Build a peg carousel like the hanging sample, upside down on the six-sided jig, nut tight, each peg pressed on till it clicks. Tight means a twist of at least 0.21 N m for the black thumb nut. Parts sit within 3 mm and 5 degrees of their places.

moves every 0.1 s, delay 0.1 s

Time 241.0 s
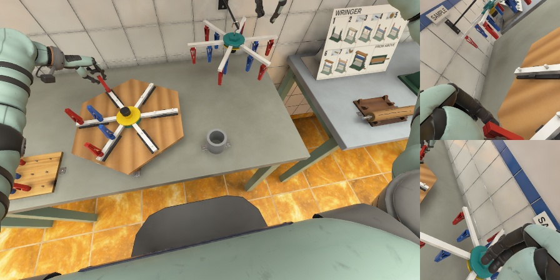C562 R539560378500600500429500570026t513520605i518559605m503559605e601540309 L402610371511599508428514432006t513472604i514445606m505462553e399572284

L500496498t500504500i499500499m500501506
L500488497500499500500t500505500i499498499m500501506
L497478494500496500500i499498500m500500502
L487475482499492501500t500503500m500500502
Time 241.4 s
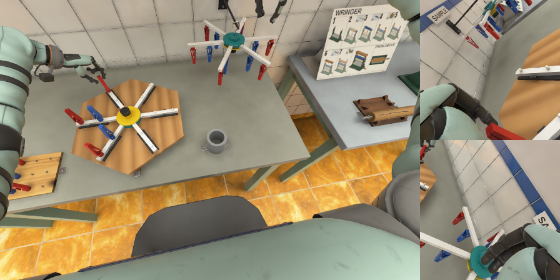C562 R539560378500600500429500570026t513520605i518559605m503559605e601540309 L402607370511599508429513431010t513476604i513444605m505464559e397572282

L477478469499489501500m500500502
L471486461499487501500
L469495458499486500500m500500502
L468501458498486500500
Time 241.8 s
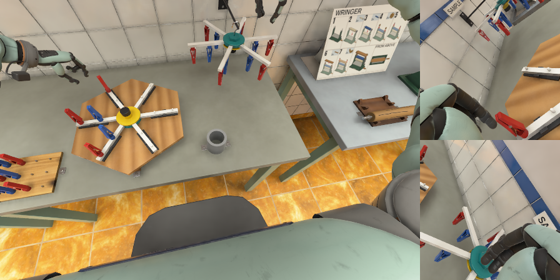C562 R539560378500600500429500570026t513520605i518559605m503559605e601540309 L391600357507599509442511419012t513478604i513443605m505464561e382577264

L467505459498486501500
L468507459498487501500
L468508459498487500500
L468510459498486500500
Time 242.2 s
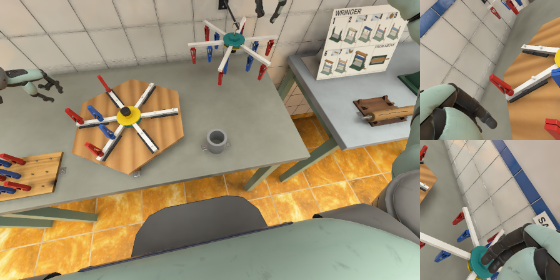C562 R539560378500600500429500570026t513520605i518559605m503559605e601540309 L377602339504600508460509409012t513478604i513443605m506464562e374578243

L468511459497486500500
L469512459497486501500
L469512460498487501500e497500463
L470513460498487501500e500501466
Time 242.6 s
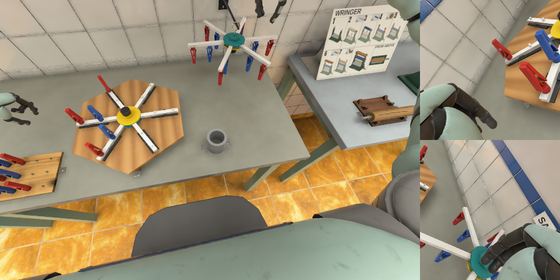C562 R539560378500600500429500570026t513520605i518559605m503559605e601540309 L363608322501600505481506402012t513478604i513443605m506464562e371578225

L470514460497486500500e501500467
L470515461497486500500
L470516462498487501500
L473515464498487501500
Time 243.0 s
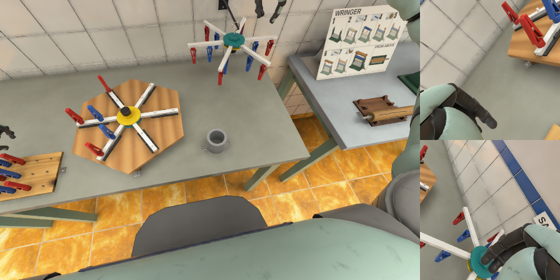C562 R539560378500600500429500570026t513520605i518559605m503559605e601540310 L349615304501600503502503400012t513478604i513443605m506464562e372578210

L476515468498488500500
L483512477498491500500
L490509486499495501500
L495504493499497501500
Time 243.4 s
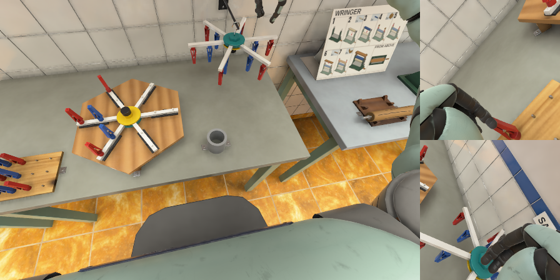C562 R539560378500600500429500570026t513520605i518559605m503559605e601540310 L339622292500600500517500401012t513478604i513443605m506464562e374579203

hold
L501498499500500500500
hold
hold
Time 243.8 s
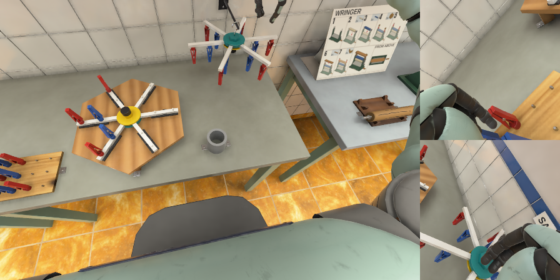C562 R539560378500600500429500570026t513520605i518559605m503559605e601540310 L338622291500600500519500402012t513478604i513443605m506464562e374579203

hold
hold
L501499500
L502499501
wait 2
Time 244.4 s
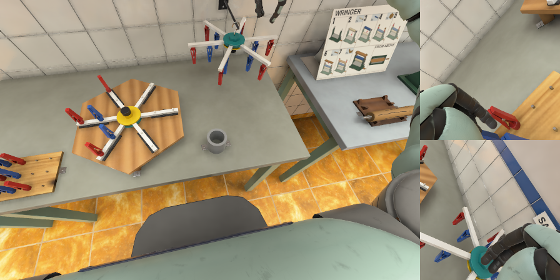C562 R539560378500600500429500570026t513520605i518559605m503559605e601540310 L338623292500600500519500402012t513478604i513443605m506464562e374579203

hold
L501506499
L501514499
L501515499
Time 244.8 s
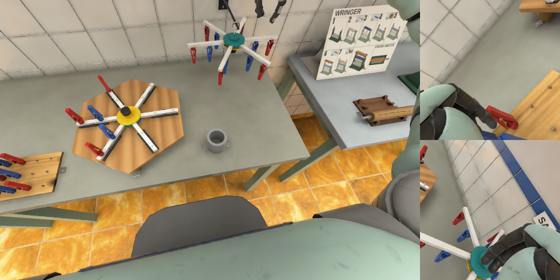C562 R539560378500600500429500570026t513520605i518559605m503559605e601540310 L338626292500600500519500402012t513478604i513443605m506464562e374581204

L501512499500501500500
L501506499
hold
hold
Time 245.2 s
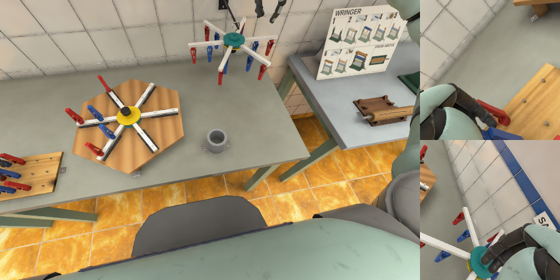C562 R539560378500600500429500570026t513520605i518559605m503559605e601540310 L339630292500600500518500402012t513478604i513443605m506464562e375583204

Lt500498500i500503500
Lt500496500i500505500
Li500505500
Lt500497500i501505500
Lt500497500i501505500
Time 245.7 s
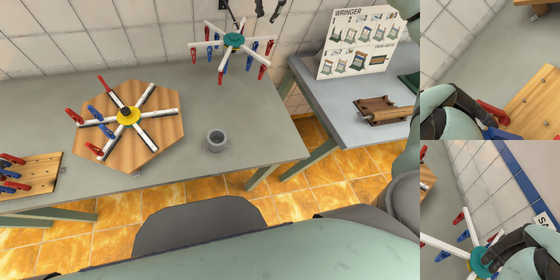C562 R539560378500600500429500570026t513520605i518559605m503559605e601540310 L339630292500600500518500402006t513475604i513448605m506464562e375583204

Lt500497500i501505500
Lt499497500i500505500
Lt500499500i500503499
Lt501494498i501507497m500500499
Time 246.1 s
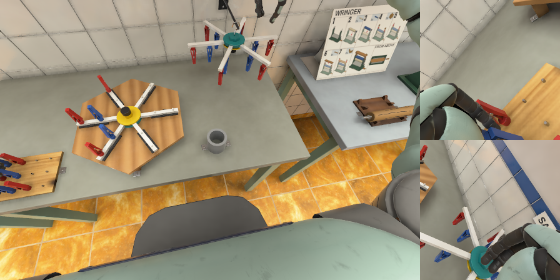C562 R539560378500600500429500570026t513520605i518559605m503559605e601540310 L339630292500600500518500402003t513473605i513452606m505464562e375583204

Lt501488496i502512495m500500497
Lt501486495i502513495
Lm500500497
Lm500500497
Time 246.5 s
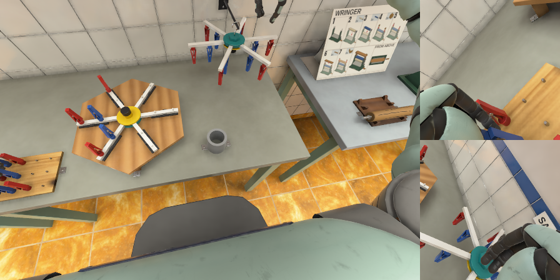C562 R539560378500600500429500570026t513520605i518559605m503559605e601540310 L339630292500600500518500402001t513472604i513453605m506464559e375583204

hold
Lm500500497
L501497499
L501488500500501500500
L502477501500503500500m500500498
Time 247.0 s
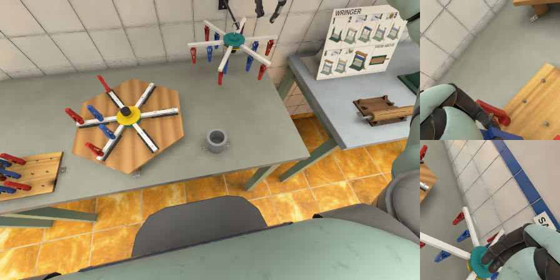C562 R539560378500600500429500570026t513520605i518559605m503559605e601540310 L339629292500600500518500402001t513472604i513452605m506464555e375581204

L507466504500506500500
L512458509500509500500e492482504
L518457515501511500500t502488496m500499499
L524460520500512500500
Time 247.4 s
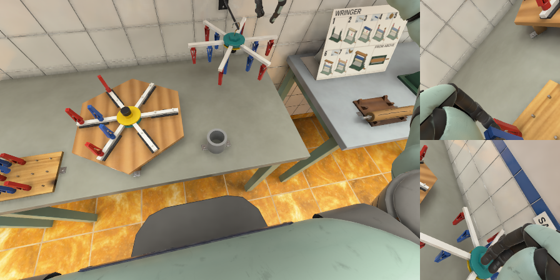C562 R539560378500600500429500570026t513520605i518559605m503559605e601540310 L342614295500600500507500400001t513472604i513452605m506463554e371574206

L529464525500512500500
L531468527501512500500
L533471528501512499500
L535475529501512499500
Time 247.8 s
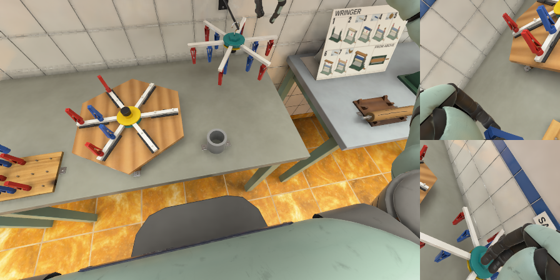C562 R539560378500600500429500570026t513520605i518559605m503559605e601540310 L355599307499600501488501401002t513472604i513452605m506462553e367566215

L535478530501511499500
L536480531501511499500e500500536
L537483532501512500500
L538486533501512500500
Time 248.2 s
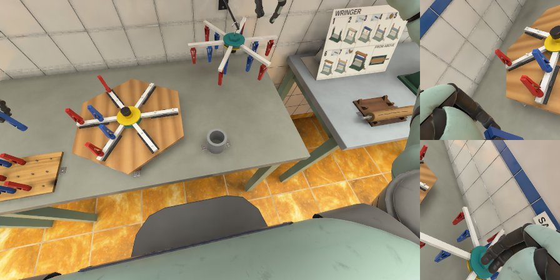C562 R539560378500600500429500570026t513520605i518559605m503559605e601540310 L370591321500600501471501404002t513472604i513452605m506462553e367565230

L539489533501512499500
L539492534501512499500
L539495534501512499500
L539498533501511499500
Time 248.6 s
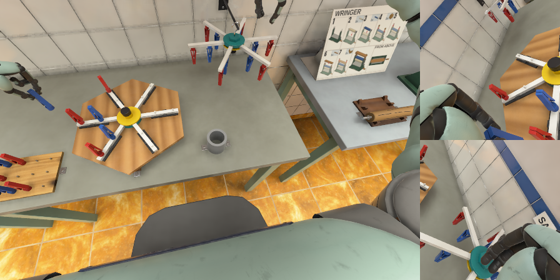C562 R539560378500600500429500570026t513520605i518559605m503559605e601540309 L387587336501600501454501411002t513472604i513452605m506462553e371566249

L539502533501511500500
L538508532501512500500
L536515531501512500500
L532523528501511500500
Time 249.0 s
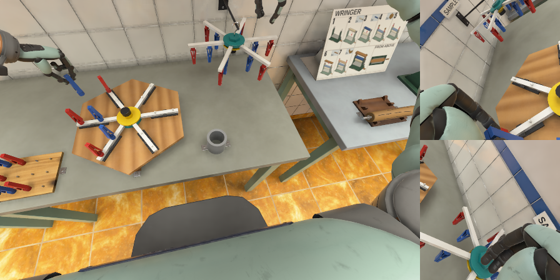C562 R539560378500600500429500570026t513520605i518559605m503559605e601540309 L404590350501600501438501421002t513472604i513452605m506462553e381569266

L525529521501510499500
L517532513501509499500
L509526506502507500500
L503518501501504500500
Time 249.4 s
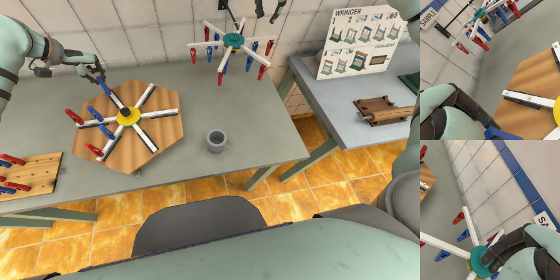C562 R539560378500600500429500570026t513520605i518559605m503559605e601540309 L413603359502600501427502432002t513472604i513452605m506462553e389575273

L500508499
hold
L500499499501500501500
hold
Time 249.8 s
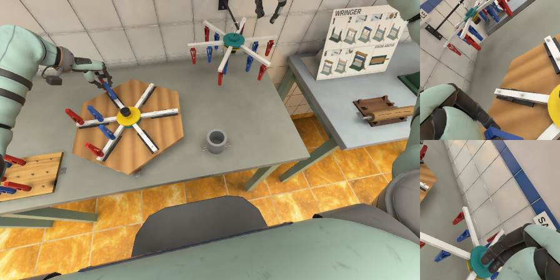C562 R539560378500600500429500570026t513520605i518559605m503559605e601540309 L414606359502600502426503433002t513472604i513452605m506462553e390576274

L500499498500500500500
hold
hold
L500500499501500499500
L500501498501500498500
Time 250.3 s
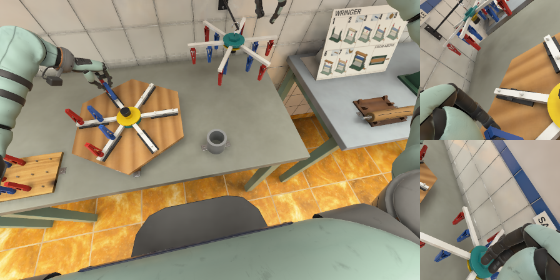C562 R539560378500600500429500570026t513520605i518559605m503559605e601540309 L414606359502600502426503433002t513472604i513452605m506462553e390577273

L500501498
L500502499
L501504499
L501506499
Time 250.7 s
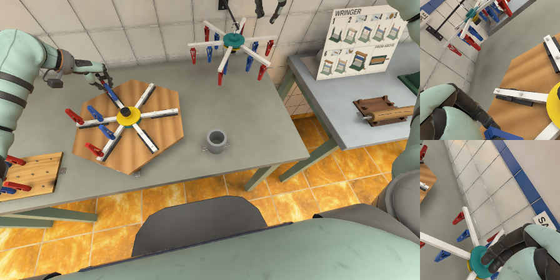C562 R539560378500600500429500570026t513520605i518559605m503559605e601540309 L414608359504600503426504433002t513472604i513452605m506462553e390578273

L500508498
L500509498
L500508499
hold
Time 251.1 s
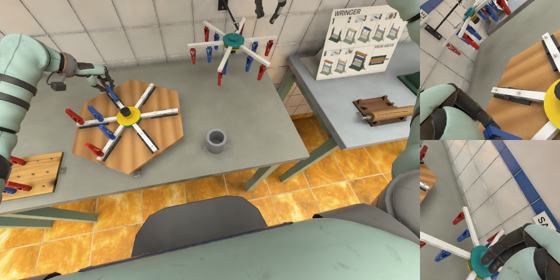C562 R539560378500600500429500570026t513520605i518559605m503559605e600540310 L414610360504600503426505433001t513471604i513452605m506462553e390579273

hold
hold
L499500498t501491497i502510496
L499497498t500497499i500504499
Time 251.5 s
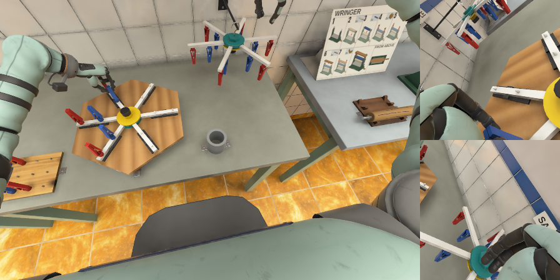C562 R539560378500600500429500570026t513520605i518559605m503559605e601540309 L414611360504600503426505433001t513471604i513452605m506462553e391579273

Lt500501500i500499500
Lt500501500i500499500
Lt500501500i500498500
Lt500502500i500498500
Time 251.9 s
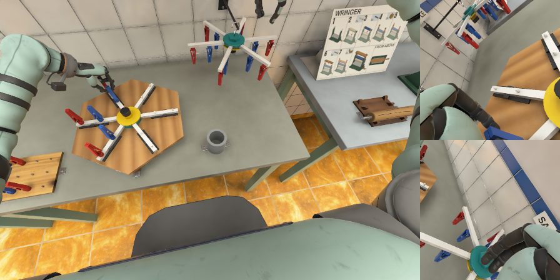C562 R539560378500600500429500570026t513520605i518559605m503559605e601540309 L414610359504600503426504433005t513474604i513450605m506462553e391579273

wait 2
Li499497500m500501504
L500496499t500502501i499496500m500501503
L500488498500499500500t500503501i499495500m500502504
L497478494500496500500i500496500m500500505e495496498
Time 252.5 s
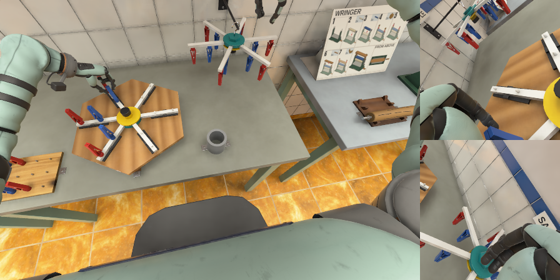C562 R539560378500600500429500570026t513520605i518559605m503559605e601540309 L414609359504600502426504433009t513476604i513446605m506464556e390578272

L488474483500492500500t500502500
L478475471500488500500
L472483463500487500500m499500502
L468492459499486500500
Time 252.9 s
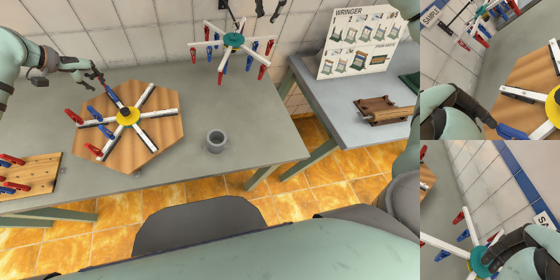C562 R539560378500600500429500570026t513520605i518559605m503559605e601540309 L407599350503600503436504423013t512478604i513443605m506464561e380576260

L467498458499486500500
L468502458499486500500
L468505459499486500500
L468507459499486500500
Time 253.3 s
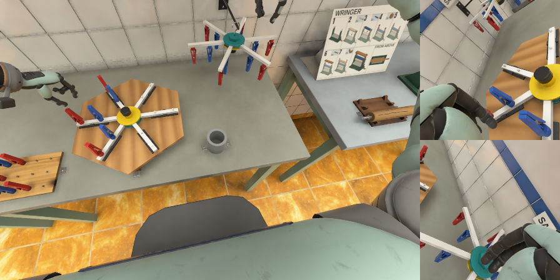C562 R539560378500600500429500570026t513520605i518559605m503559605e601540309 L393599332501600503454504411012t512478604i513443606m505464562e371573238

L469508459498486500500e493495454
L469510459498486500500
L468512459499486500500
L468512459499486500500
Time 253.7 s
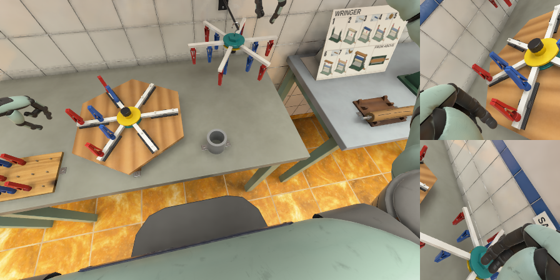C562 R539560378500600500429500570026t513520605i518559605m503559605e601540310 L379604315501600502474503403012t512478604i513443606m505464562e368571217

L469513459499486501500e506502460
L470515460499485501500
L470517461498485500500
L470519461498486500500
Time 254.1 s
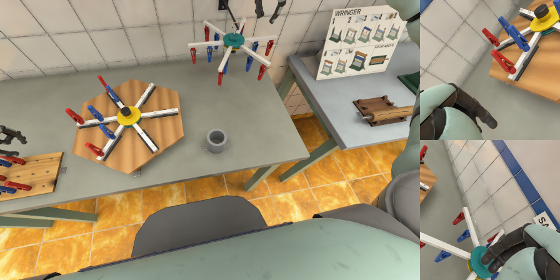C562 R539560378500600500429500570026t513520605i518559605m503559605e601540310 L365610298501600502496502400012t512478604i513443606m505464562e372572200

L473521464499487501500
L477521470499488501500
L484518479499491501500
L492513488499494501500
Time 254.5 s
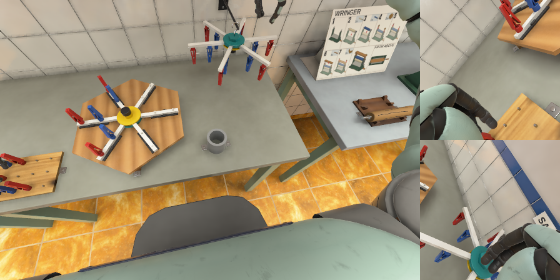C562 R539560379500600500429500570026t513520605i518559605m503559605e601540310 L354620284500600501515501401012t512478604i513443606m505464562e377576190

L497506495
L500501498500499500500
hold
hold
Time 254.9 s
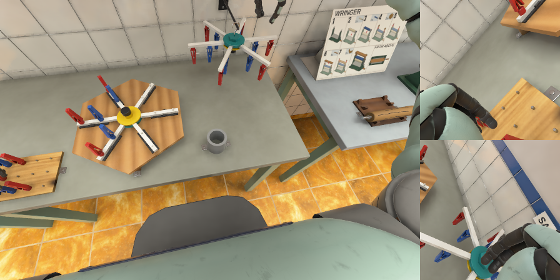C562 R539560379500600500429500570026t513520605i518559605m503559605e601540310 L352623282500600500518500402012t512478604i513443606m505464562e378577189

L500507499
L500515499
L501516499
L501512499
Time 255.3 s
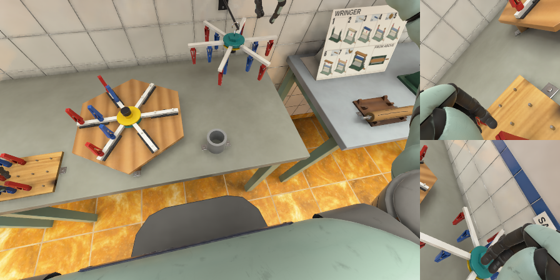C562 R539560379500600500429500570026t513520605i518559605m503559605e601540310 L352627282500600500518500402012t512478604i513443606m505464562e379580190

L501506499
L501501499
hold
Lt500497500i500503500
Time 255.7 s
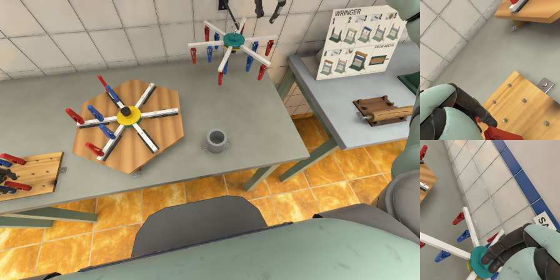C562 R539560379500600500429500570026t513520605i518559605m503559605e601540310 L352630282500600500518500402012t512478604i513443606m505464562e380582190

Lt500495500i500506500
hold
Lt500496500i500506500
Lt500496500i500506500
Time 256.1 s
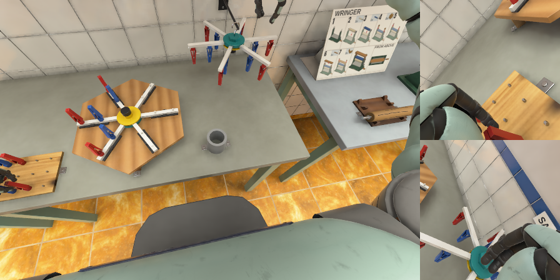C562 R539560379500600500429500570026t513520605i518559605m503559605e601540310 L352630282500600500518500402006t513474604i513448606m505464562e380582190

Lt500496500i501506500
Lt500499500i500504500
Lt500494498i501507497
Lt501489496i502512495m500500498
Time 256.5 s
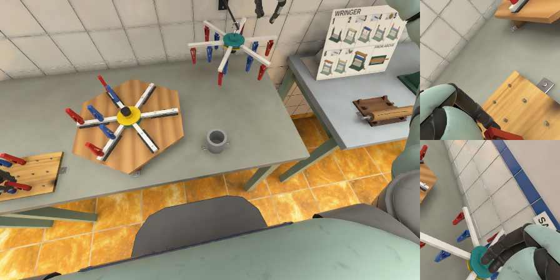C562 R539560379500600500429500570026t513520605i518559605m503559605e601540310 L352630282500600500518500402002t512473605i513452606m505464562e380582190

Lt502485495i503514494m501500497
hold
Lt502485495m500500497
Li501514494m500500497
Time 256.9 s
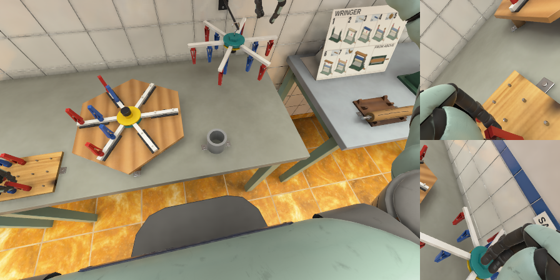C562 R539560379500600500429500570026t513520605i518559605m503559605e601540310 L352630282500600500518500402001t512472604i515453606m506464559e380582190

hold
Lm500500497
L501497499
L503490499500501500500e499498500
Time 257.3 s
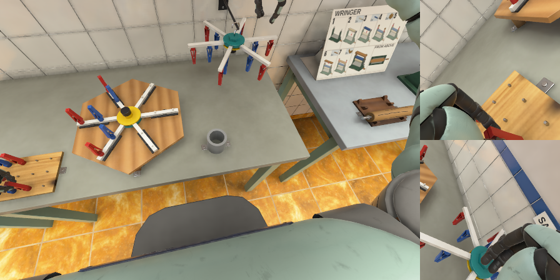C562 R539560379500600500429500570026t513520605i518559605m503559605e601540310 L352630282500600500518500402001t512472604i513453605m505464555e380581190

L508483498500504500500m500499498e498494497
L520482495500509500500e499491493
L533484494500514500500e501491490
L541486493500517500500e503493488
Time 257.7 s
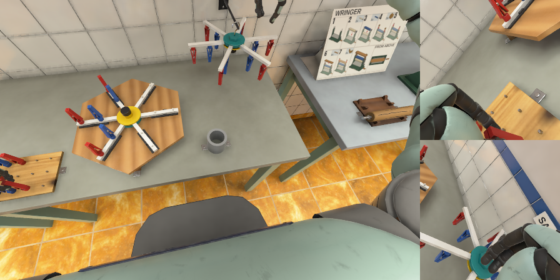C562 R539560379500600500429500570026t513520605i518559605m503559605e601540310 L361623280500600500506500400001t512472604i513453605m505463553e380578186

L544487494501518500500
L546488496501518499500
L549488497500518499500
L551488500500518499500
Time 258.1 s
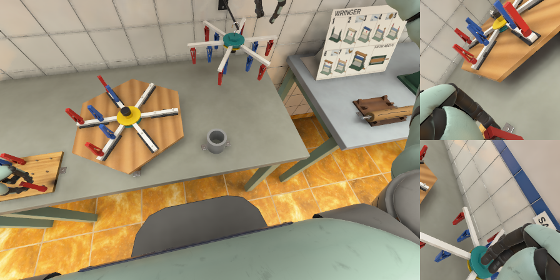C562 R539560379500600500429500570026t513520605i518559605m503559605e601540310 L381618279499600501479501402001t512472604i513453605m505463553e380575183

L551488503500518499500
L551488506500516499500e490497515
L551489508500515499500e489500522
L550489512501514498500e487500530
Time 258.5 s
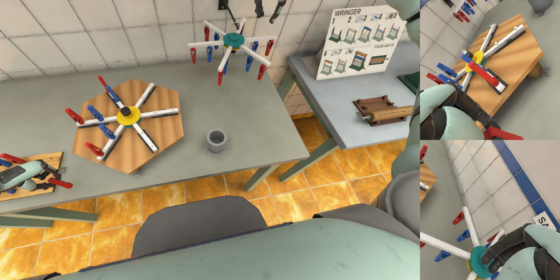C562 R539560379500600500429500570026t513520605i518559605m503559605e601540310 L403614281500600501455501411001t512472604i513453605m505463553e376573189

L549489515501513498500e485499538
L548490518500513499500e485501547
L547490521500512499500e488505554
L546490524501510499500e495512559
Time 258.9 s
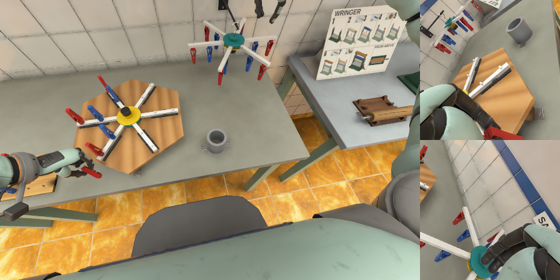C562 R539560379500600500429500570026t513520605i518559605m503559605e601540310 L424610289501600501439501421001t512472604i513453605m505463553e370574210

L545491526501509499500e502518561
L543491528501509499500e509520563
L542491529501508499500e515519562
L539493529501506499500e519516557
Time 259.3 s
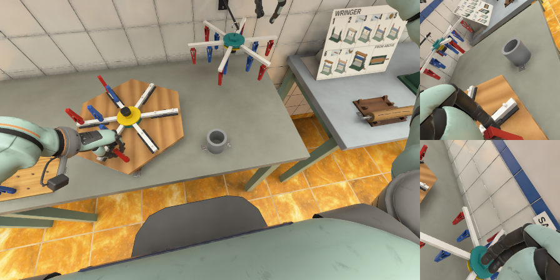C562 R539560378500600500429500570026t513520605i518559605m503559605e601540310 L443607301501600502429502429001t512472604i513453605m505463553e374582237

L534494527501505499500t503485495i502513495e521512548
L526497520
L517499512500502499500
L508500505
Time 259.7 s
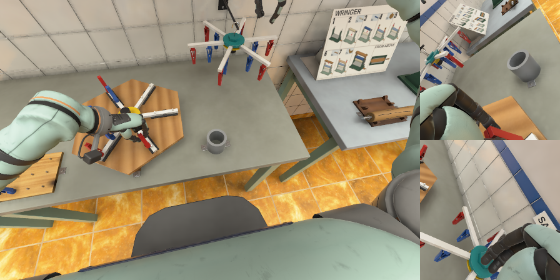C562 R539560378500600500429500570026t513520605i518559605m503559605e601540309 L454607310502600501426502433001t513472604i513452605m505463553e380585252

L502499501501500500500
hold
hold
hold
hold
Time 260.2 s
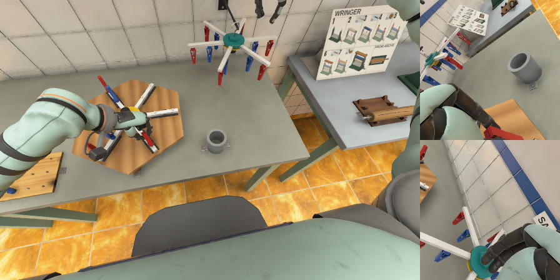C562 R539560378500600500429500570026t513520605i518559605m503559605e601540309 L455607311502600502426503433001t513472604i513452605m505463553e381586253

hold
hold
L499499499
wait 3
L500500499499500500500
L500501499
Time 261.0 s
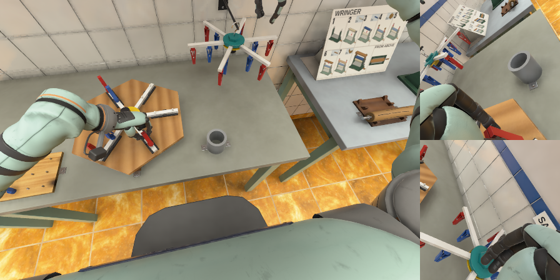C562 R539560378500600500429500570026t513520605i518559605m503559605e601540309 L455607311502600502426503433001t513472604i513452605m505463553e381586253

L500502499
L500502499500500501500
L500504499
L500506499
